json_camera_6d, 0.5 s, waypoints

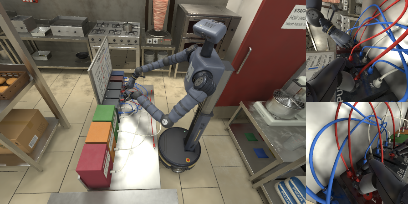R -271 -156 1454, -75 18 63, 1 96 -27, 1, tips 15 36 124, 16 60 125, 6 44 69, -10 40 61, -21 40 56. L -259 -19 1267, -75 50 44, 5 70 -71, 2, tips 15 -35 124, 16 -58 125, 6 -44 69, -10 -40 60, -21 -40 54. Base. Camera 1002, 6 -71 -70
{"right": {"position": [-0.271, -0.156, 1.454], "rotation": [0.657, 0.196, 0.728, 0.011, 0.963, -0.269], "gripper": 0.001, "thumb": [0.015, 0.036, 0.124], "index": [0.016, 0.060, 0.125], "middle": [0.006, 0.044, 0.069], "ring": [-0.010, 0.040, 0.061], "little": [-0.021, 0.040, 0.056]}, "left": {"position": [-0.259, -0.019, 1.267], "rotation": [0.664, 0.512, 0.545, 0.047, 0.699, -0.714], "gripper": 0.002, "thumb": [0.015, -0.035, 0.124], "index": [0.016, -0.058, 0.125], "middle": [0.006, -0.044, 0.069], "ring": [-0.010, -0.040, 0.060], "little": [-0.021, -0.040, 0.054]}, "base": [0.000, 0.000, 0.000]}

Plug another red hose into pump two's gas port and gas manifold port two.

{"right": {"position": [-0.276, -0.159, 1.457], "rotation": [0.680, 0.187, 0.709, 0.015, 0.963, -0.268], "gripper": 0.000, "thumb": [0.020, 0.072, 0.104], "index": [0.023, 0.023, 0.104], "middle": [0.006, 0.044, 0.064], "ring": [-0.010, 0.041, 0.057], "little": [-0.021, 0.041, 0.052]}, "left": {"position": [-0.264, -0.017, 1.267], "rotation": [0.688, 0.499, 0.527, 0.043, 0.697, -0.716], "gripper": 0.000, "thumb": [0.020, -0.075, 0.103], "index": [0.024, -0.021, 0.103], "middle": [0.006, -0.045, 0.063], "ring": [-0.010, -0.042, 0.057], "little": [-0.021, -0.041, 0.051]}, "base": [0.000, 0.000, 0.000]}
